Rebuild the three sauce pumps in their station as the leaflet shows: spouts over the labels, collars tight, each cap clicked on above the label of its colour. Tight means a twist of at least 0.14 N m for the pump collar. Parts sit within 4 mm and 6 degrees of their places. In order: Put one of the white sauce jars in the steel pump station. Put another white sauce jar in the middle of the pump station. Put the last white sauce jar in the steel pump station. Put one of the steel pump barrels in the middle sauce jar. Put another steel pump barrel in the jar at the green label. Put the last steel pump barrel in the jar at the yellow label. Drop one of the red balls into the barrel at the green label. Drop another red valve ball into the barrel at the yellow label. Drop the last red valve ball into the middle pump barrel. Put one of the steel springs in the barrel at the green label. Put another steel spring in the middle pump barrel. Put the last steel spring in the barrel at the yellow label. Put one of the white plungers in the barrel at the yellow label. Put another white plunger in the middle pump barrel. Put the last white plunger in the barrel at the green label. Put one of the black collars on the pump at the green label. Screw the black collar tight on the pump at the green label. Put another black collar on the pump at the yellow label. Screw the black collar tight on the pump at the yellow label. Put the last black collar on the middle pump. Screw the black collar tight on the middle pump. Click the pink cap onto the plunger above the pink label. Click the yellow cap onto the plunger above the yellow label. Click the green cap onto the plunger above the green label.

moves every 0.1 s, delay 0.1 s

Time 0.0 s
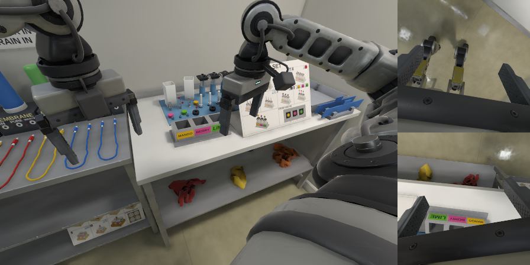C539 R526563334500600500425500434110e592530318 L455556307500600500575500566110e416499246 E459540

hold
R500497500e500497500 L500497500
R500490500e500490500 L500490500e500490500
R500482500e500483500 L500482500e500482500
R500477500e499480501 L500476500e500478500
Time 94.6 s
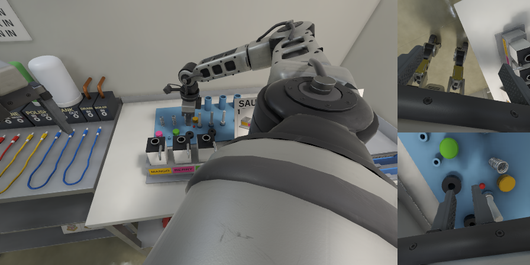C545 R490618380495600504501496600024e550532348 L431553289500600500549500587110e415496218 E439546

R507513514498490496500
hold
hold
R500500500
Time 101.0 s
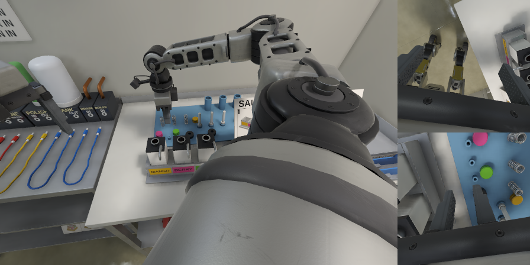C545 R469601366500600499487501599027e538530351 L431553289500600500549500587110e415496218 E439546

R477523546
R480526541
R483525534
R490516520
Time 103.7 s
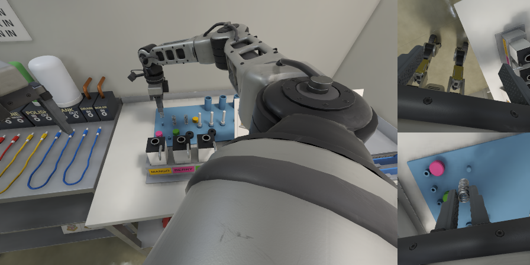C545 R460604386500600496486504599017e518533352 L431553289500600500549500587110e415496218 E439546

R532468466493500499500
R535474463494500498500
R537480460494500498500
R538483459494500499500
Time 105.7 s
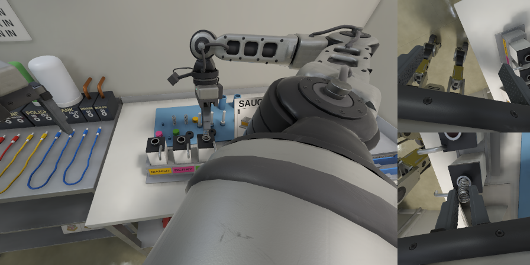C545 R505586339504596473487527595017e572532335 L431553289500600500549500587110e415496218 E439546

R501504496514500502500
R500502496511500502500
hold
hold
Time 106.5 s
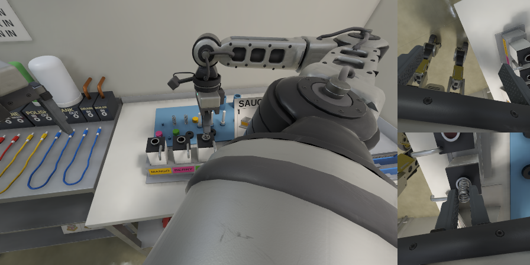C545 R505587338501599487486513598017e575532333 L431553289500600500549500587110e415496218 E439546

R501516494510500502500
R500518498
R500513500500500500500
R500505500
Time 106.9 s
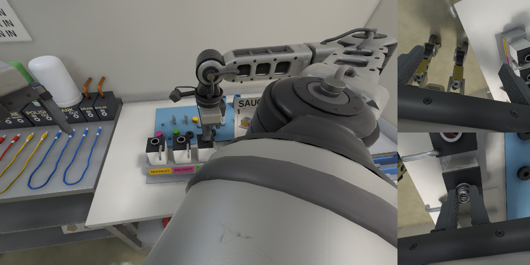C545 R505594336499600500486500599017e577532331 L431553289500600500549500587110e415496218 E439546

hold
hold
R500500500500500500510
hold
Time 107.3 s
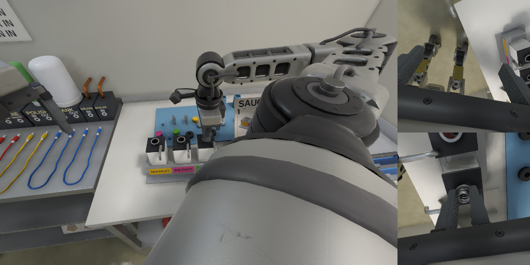C545 R505594336499600500486500599022e577532331 L431553289500600500549500587110e415496218 E439546

hold
hold
R500493500e500504499
R499486503
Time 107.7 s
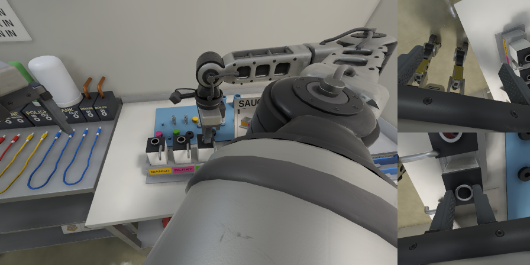C545 R505594336500600500486500599027e577532331 L431553289500600500549500587110e415496218 E439546

R493489518
R487497535
R484508545
R483517548
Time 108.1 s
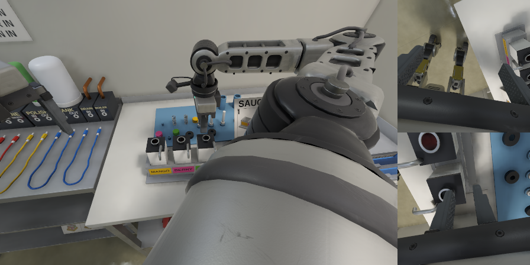C545 R501591346499600500486500599027e574532333 L431553289500600500549500587110e415496218 E439546

R483522548
R483523548
R483522548501500500500
R483523547
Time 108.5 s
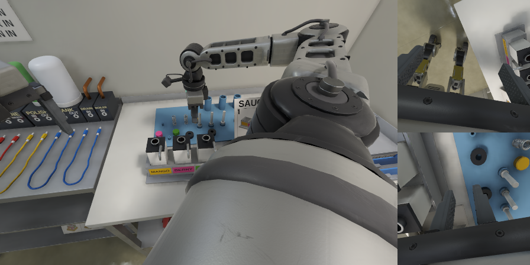C545 R495599364500600499486501599027e563531342 L431553289500600500549500587110e415496218 E439546

R483523547
R483524547
R485526543
R488525535e462505510
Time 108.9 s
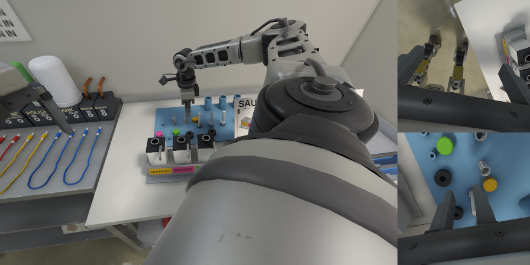C545 R488609384500600499487501599027e547531349 L431553289500600500549500587110e415496218 E439546

R493516520
R497505508
hold
hold
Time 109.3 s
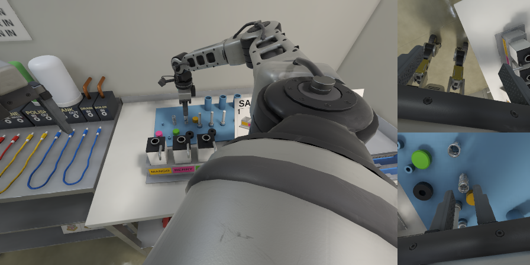C545 R484615393500600500486500599027e536532351 L431553289500600500549500587110e415496218 E439546

R501509500
R501517500
R500518499
R499513499
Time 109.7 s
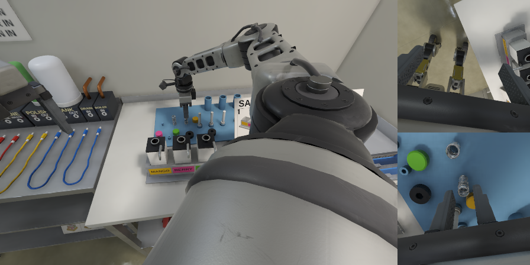C545 R484620393500600500486500599027e535533351 L431553289500600500549500587110e415496218 E439546

R500506500
hold
hold
R500500500
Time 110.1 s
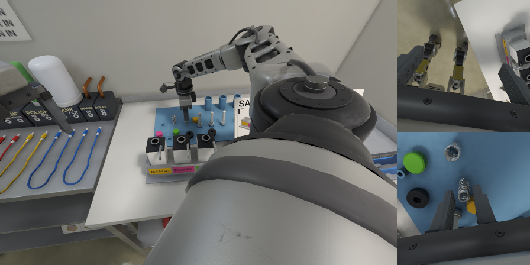C545 R484622393500600500486500599027e534535352 L431553289500600500549500587110e415496218 E439546

R500500500500500499483
hold
R500500500500500500500
hold
hold
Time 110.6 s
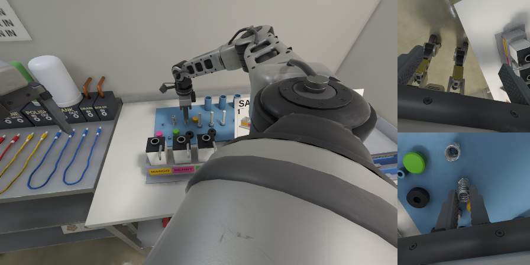C545 R484622393500600500486500599017e534535352 L431553289500600500549500587110e415496218 E439546

hold
R500488500
R500474499
R500459493497500500500
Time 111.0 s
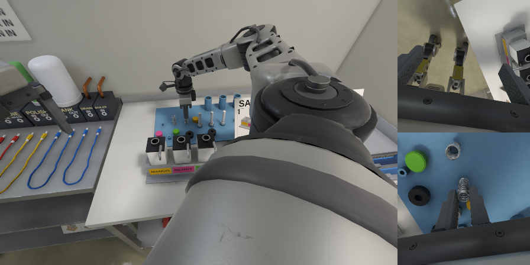C546 R485619393500600500486500599017e535534351 L431553289500600500549500587110e415496218 E439546

R500452486494500499500
R500453475492500499500
R500458464492500498500
R501465455493500498500
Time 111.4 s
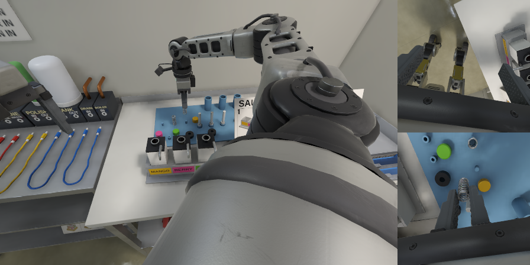C545 R485600385501600492486508599017e541530350 L431553289500600500549500587110e415496218 E439546

R501471450493500499500
R501477447493500499500
R500480445493500499500
R500482444494500499500
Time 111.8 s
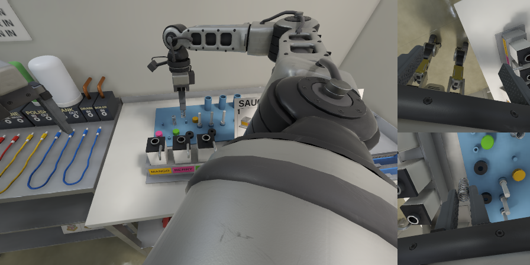C545 R485588364502599484487516598017e550529348 L431553289500600500549500587110e415496218 E439546

R501484444494500499500
R501489446493500499500
R500493452493500499500
R500497470495500499500
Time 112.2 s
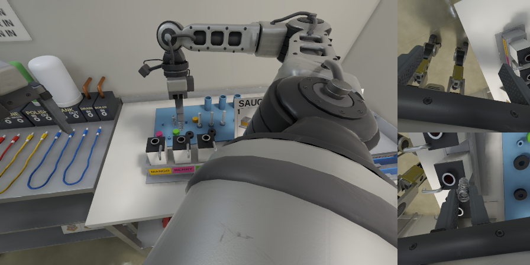C545 R485582342503597476487524596017e555529346 L431553289500600500549500587110e415496218 E439546

hold
R500500498
hold
R500501500
R500507500
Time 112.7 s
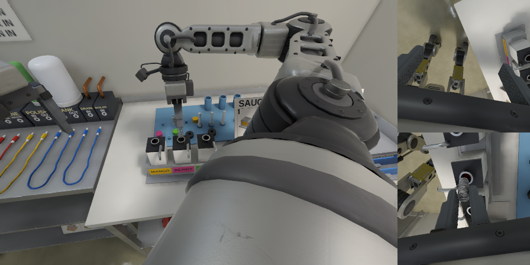C545 R485581336504596473487527595017e555529346 L431553289500600500549500587110e415496218 E439546

R500513500499501500500
R500511501
R500505502501500501500
R500503499508500502500
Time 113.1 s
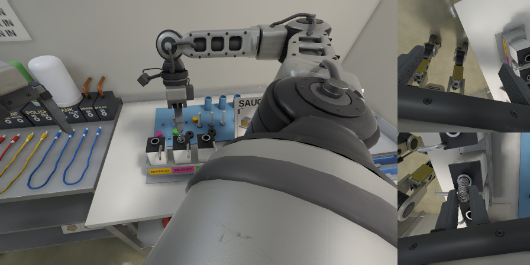C545 R485585337504596472488528595017e555529346 L431553289500600500549500587110e415496218 E439546

R500503496514500502500
R500502496511500501500
hold
hold
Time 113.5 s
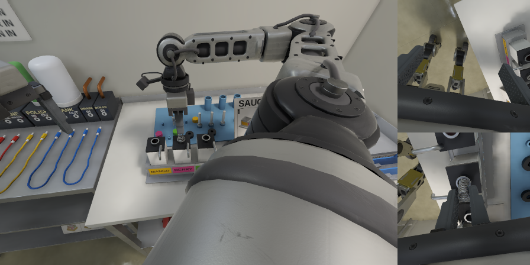C545 R485586336502599486487514598017e557529345 L431553289500600500549500587110e415496218 E439546

hold
R501506497508500501500
R501512494514500502500
R501517495511500502500
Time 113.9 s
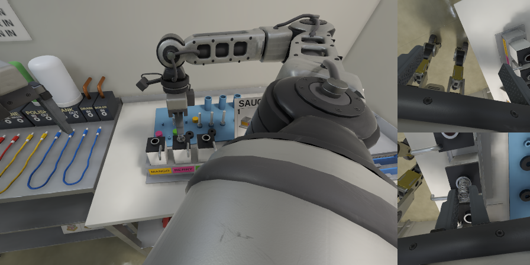C545 R486587335501600490487510599017e557529345 L431553289500600500549500587110e415496218 E439546

R500519498
R500513499
hold
hold
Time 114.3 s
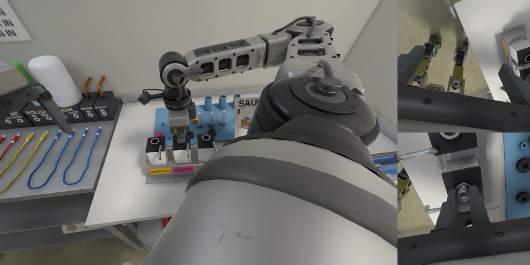C545 R486594334500600500487500599017e557530345 L431553289500600500549500587110e415496218 E439546

hold
R500500500500500499510
hold
R500500500500500500500
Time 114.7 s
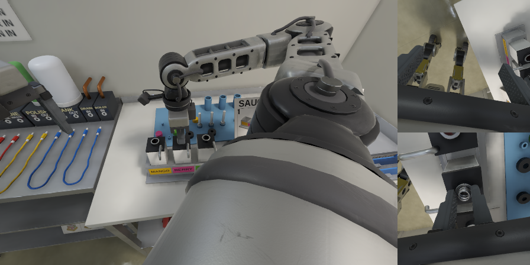C545 R486594334500600500487500599027e556530345 L431553289500600500549500587110e415496218 E439546

hold
hold
hold
R500493500
R499487503
